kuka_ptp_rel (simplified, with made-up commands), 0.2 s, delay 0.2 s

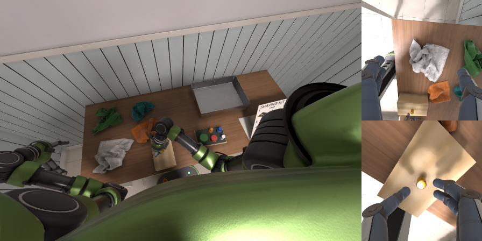R joints -37 -7 109 41 -101 96, 306 37 129, 0 0 -100, 64 -77 0, 41, tips 0 -29 146, 12 28 147, -12 28 147. L joints 51 4 126 33 -103 139, 369 489 289, 0 0 -100, 100 -8 0, 126, tips 0 75 145, 12 -74 147, -12 -74 147. Torso joints 801. Base. Camera 91 -17 935, 41 -13 -90, -31 -95 0

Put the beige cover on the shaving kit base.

R: PTP_REL {A1 -0.04, A2 -0.06, A3 -0.57, A4 -0.08, A5 0.50, A6 -0.40}
R: GRIP(40.6)
